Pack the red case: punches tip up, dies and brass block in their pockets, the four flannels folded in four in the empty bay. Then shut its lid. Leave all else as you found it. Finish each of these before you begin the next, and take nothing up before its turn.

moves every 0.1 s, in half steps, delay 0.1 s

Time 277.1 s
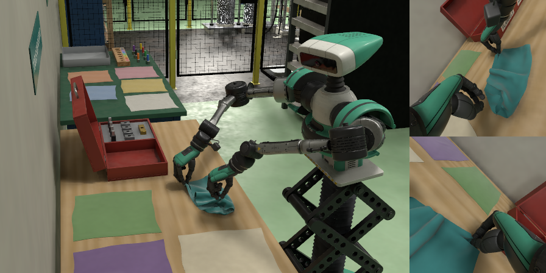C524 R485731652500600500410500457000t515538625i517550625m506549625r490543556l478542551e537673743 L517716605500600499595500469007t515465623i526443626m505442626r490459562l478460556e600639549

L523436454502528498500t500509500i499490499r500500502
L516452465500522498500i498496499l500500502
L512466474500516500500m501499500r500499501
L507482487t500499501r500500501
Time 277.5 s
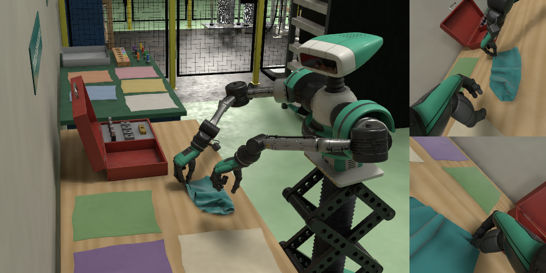C524 R485731652500600500410500457000t515538625i517550625m506549625r490543556l478542551e537673743 L521704597500600500588500452033t515478623i524431625m505430626r490460565l478460558e613637544

Lr500500501l501501501
hold
Lt500499500
Lt500499500
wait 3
L500498498
L501498494
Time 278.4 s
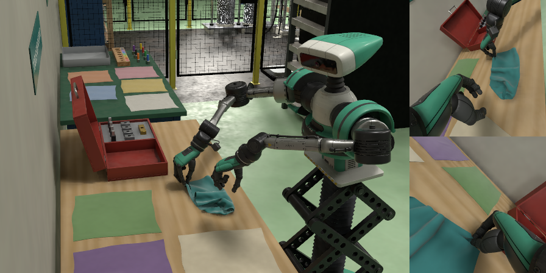C524 R485731652500600500410500457000t515538625i517550625m506549625r490543556l478542551e537673743 L522703596500600500587500451031t515476624i524430625m506430626r490460566l479461559e615638543

L504498484498500500500
L507496471496500501500
L510494455e528502492
L516494440496498501500e539500490
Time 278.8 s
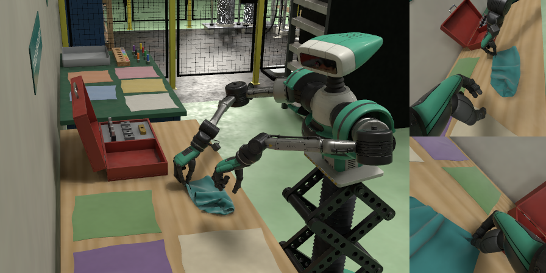C524 R485731652500600500410500457000t515538625i517550625m506549625r490543556l478542551e537673743 L522702593499600499587500451031t515476624i524430625m506430626r490460566l479461559e617638542

L520494431495498503500e548508488
L526494424495498503500e554514488
L533498419495500503500e558522489
L540498417497500503500e566526490
